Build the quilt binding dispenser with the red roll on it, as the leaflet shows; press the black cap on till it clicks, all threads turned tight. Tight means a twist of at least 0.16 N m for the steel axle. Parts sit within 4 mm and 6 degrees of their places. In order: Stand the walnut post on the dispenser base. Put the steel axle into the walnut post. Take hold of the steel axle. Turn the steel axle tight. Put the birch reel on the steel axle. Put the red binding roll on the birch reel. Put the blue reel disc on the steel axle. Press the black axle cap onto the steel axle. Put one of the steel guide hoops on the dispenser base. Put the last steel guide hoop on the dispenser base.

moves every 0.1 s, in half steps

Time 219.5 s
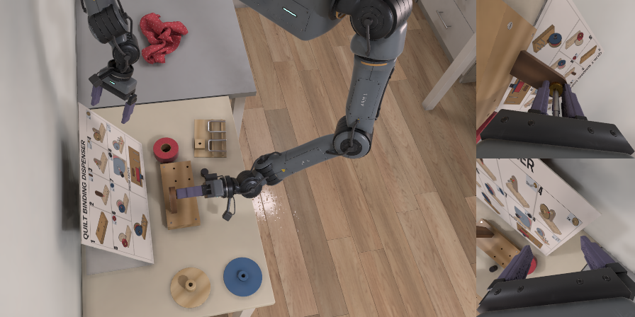C560 R432770438472591469413489547094e413670515 L483798387402499480507405470027e599737406

L503500500398500479500
L503500500398500479500
L503502497400500480500
L503502497397500480500
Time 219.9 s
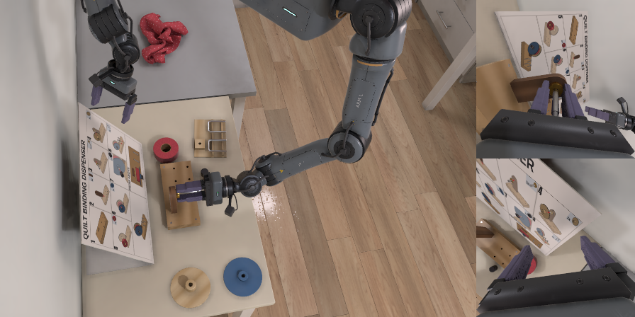C560 R432770438472591469413489547094e413670515 L483798388402499480492411544027e595736402

L501502499397500480500
L501504501398500479500
L501504499420498482500
L500502497460498491500
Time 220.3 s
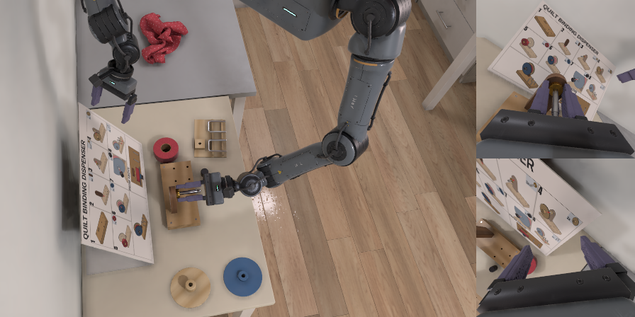C560 R432770438472591469413489547094e413670515 L483798388402500481482462591028e592734398

hold
hold
L503502497499500499515
Le493498496
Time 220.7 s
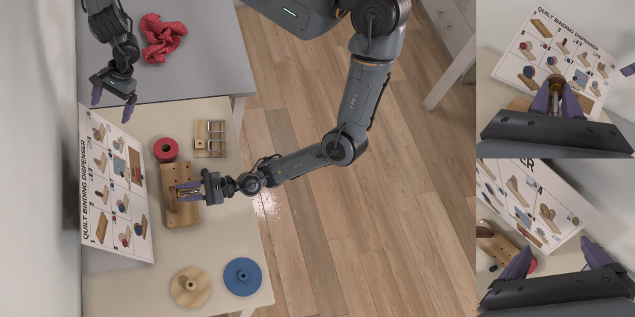C560 R432770438472591469413489547094e413670515 L483798388402500481482467593027e591734398

hold
L500502497
hold
hold
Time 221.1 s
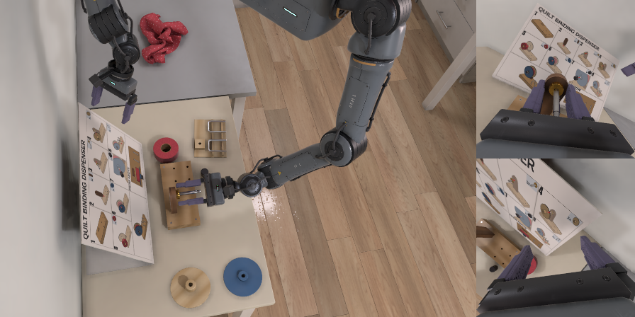C560 R432770438472591469413489547094e413670515 L483798387402500481482467593042e591734398

hold
hold
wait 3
L499500501
hold
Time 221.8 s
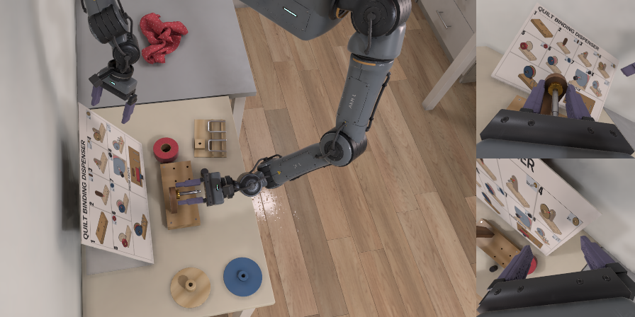C560 R432770438472591469413489547094e413670515 L483798387402500481482467593042e590734398

hold
hold
L517494499503498497500
L532486494507494490500
L537478474507492480500
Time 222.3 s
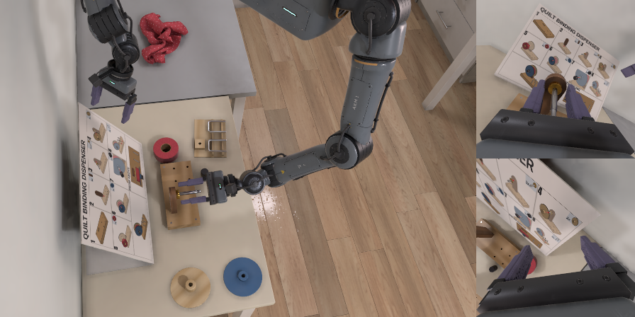C560 R432770438472591469413489547094e413670515 L486796387402504479479466591042e595732394

L530470457508490473508
L521468444510488468500
L515472438511486467500
L510478431511486467500
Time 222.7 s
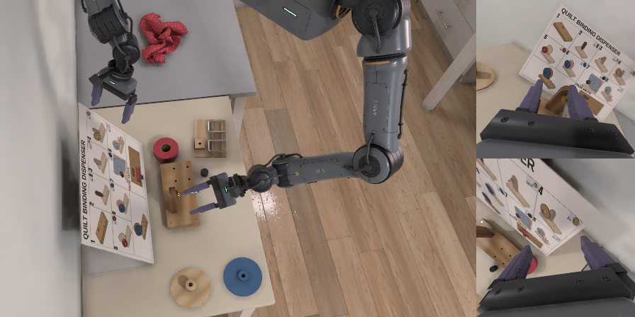C560 R432770438472591469413489547094e413670515 L491790376408528471462466586050e607720378

L508486429511486467500
L507496426511486467500
L506504425511486467500
L507512426509486466500
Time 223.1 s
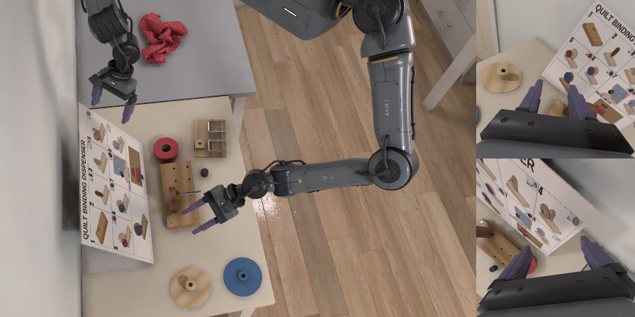C560 R432770438472591469413489547094e413670515 L493789360422552465445470578050e609710369

L507520426509484466500
L508530432511484467500
L508538434511484467500
L511544437508484467500
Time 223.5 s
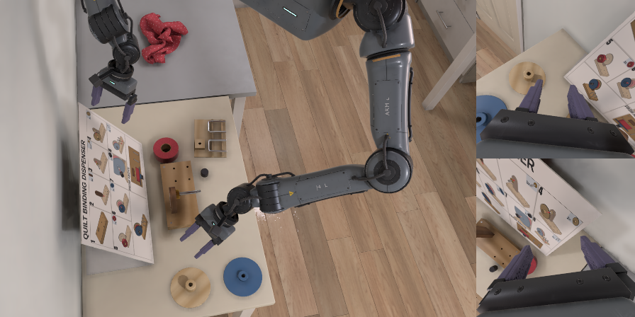C560 R432770438472591469413489547094e413670515 L495795344442572461430481569050e603706365

L511546440508484467500
L511550448508484467500
L510548456508484470500
L510542471507488477500
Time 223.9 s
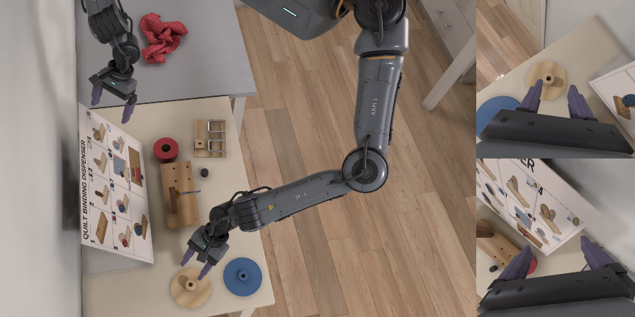C560 R432770438472591469413489547094e413670515 L497806332466585461419495559050e589708366

L506530481505492483500
L502516491
hold
hold
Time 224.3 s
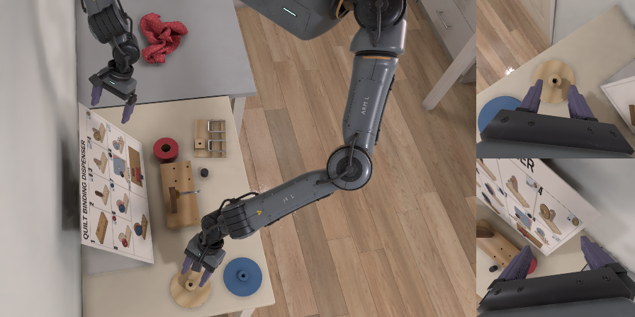C560 R432770438472591469413489547094e413670515 L498810330474588461417500556050e583709368

hold
L495516490
L491534484499500499500
L488540484
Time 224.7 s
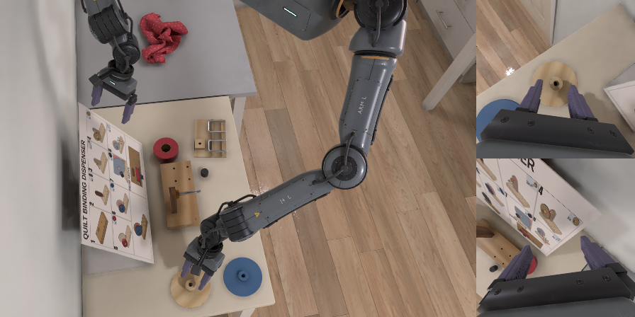C560 R432770438472591469413489547094e413670515 L497814328474588461417500556050e579711369

L488540484
L492534485
L492522490
L497510495
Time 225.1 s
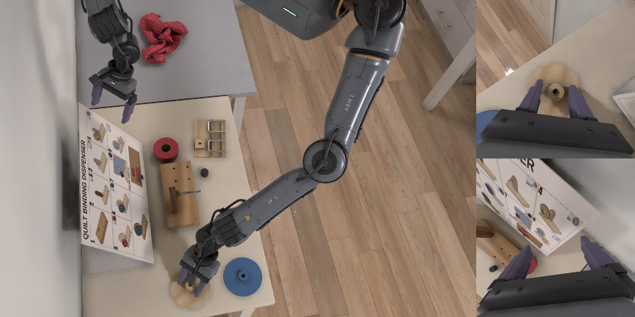C560 R432770438472591469413489547094e413670515 L495821325474588461417500556050e570713374

hold
L500500500
L500500500500500500460
L500500500500500500460
L500500500500500500460
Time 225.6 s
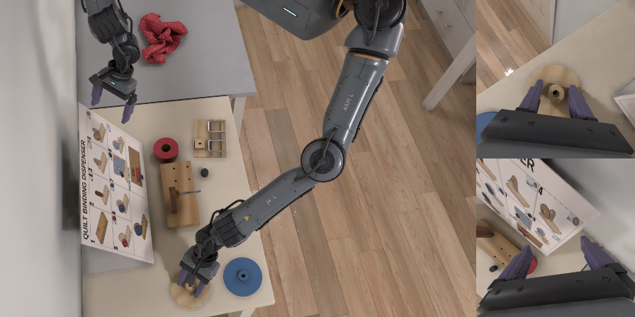C560 R432770438472591469413489547094e413670515 L495821324474588461417500556050e570713374

hold
L500500500500500500464
hold
hold
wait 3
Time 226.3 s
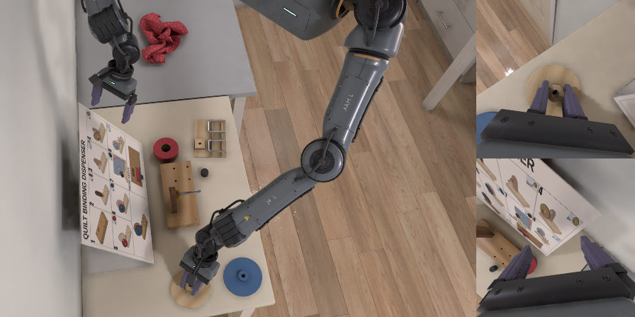C560 R432770438472591469413489547094e413670515 L495821324474588461417500556029e570713374

L503484503499494504500
L508470510499490510500
L515466516500484518500
L520466523500480524500
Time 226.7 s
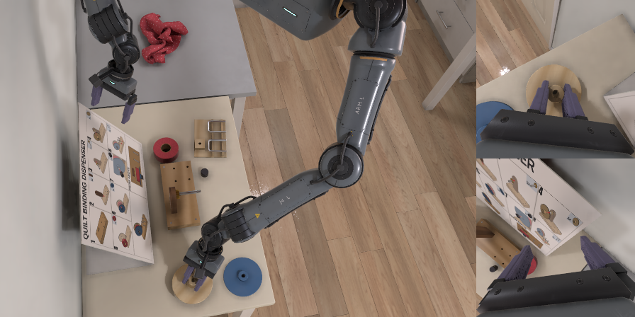C560 R432770438472591469413489547094e413670515 L497815327469585458412492548029e580713371

L523470531500478527500
L523472534502478528500
L523478537503478530500
L523480537503478530500
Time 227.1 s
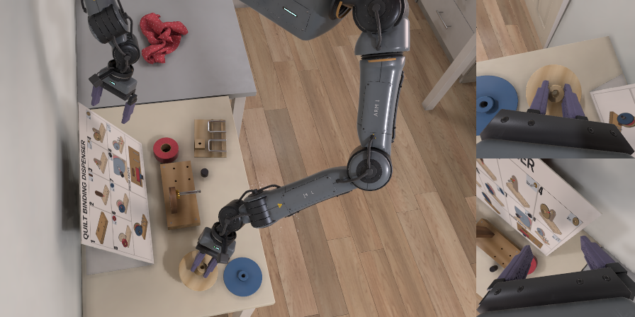C560 R432770438472591469413489547094e413670515 L502809335459578453409472532029e596714371

L523482540504478531500
L522484541504478531500
L522486541504480531500
L519486544504482531500
